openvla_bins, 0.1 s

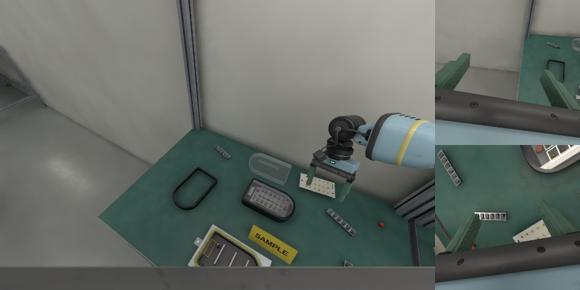R 347 143 599, -8 92 39, -63 -35 69, 90. L -447 -102 312, 29 -18 94, 84 51 -16, 110. Base. Head 0 46. Camera 649, 0 -69 -72

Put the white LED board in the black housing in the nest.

132 124 135 135 151 141 209 128 128 128 128 128 128 255 128 128 128 128 128
